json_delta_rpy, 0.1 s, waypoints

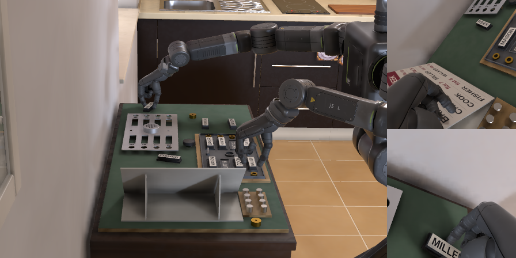R 682 -437 29, 0 0 -100, 94 -33 0, 9, tips 15 29 125, 15 63 126, 7 44 74, -10 40 66, -21 39 59. L 401 301 145, 0 0 -100, -91 41 0, 14, tips 15 -26 124, 15 -68 125, 7 -43 74, -10 -40 66, -21 -39 59. Base. Camera 607 1761 804, -4 -93 -37, -100 3 3

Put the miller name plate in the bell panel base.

{"right": {"position": {"x": 0.6, "y": -0.6, "z": 0.5}, "rotation": {"roll": 0.0, "pitch": -0.5, "yaw": 0.5}, "grip": 0.04, "thumb": {"thumb_x": 0.0, "thumb_y": 3.2, "thumb_z": -0.9}, "index": {"index_x": 0.9, "index_y": -4.4, "index_z": -0.9}, "middle": {"middle_x": -0.9, "middle_y": -0.6, "middle_z": 0.4}, "ring": {"ring_x": -0.1, "ring_y": 0.2, "ring_z": 0.0}, "little": {"little_x": 0.2, "little_y": 0.0, "little_z": -0.1}}, "left": {"position": {"x": -0.8, "y": 0.9, "z": 0.3}, "rotation": {"roll": -0.2, "pitch": -0.1, "yaw": -0.4}, "thumb": {"thumb_x": 0.2, "thumb_y": -0.3, "thumb_z": 0.0}, "index": {"index_x": -0.1, "index_y": -0.2, "index_z": 0.0}, "middle": {"middle_x": 0.0, "middle_y": -0.1, "middle_z": -0.3}, "ring": {"ring_x": 0.0, "ring_y": 0.9, "ring_z": -0.5}, "little": {"little_x": 0.4, "little_y": -0.4, "little_z": -1.6}}, "base": {"forward": 0.5, "left": 0.0, "turn_left": 0.0}}
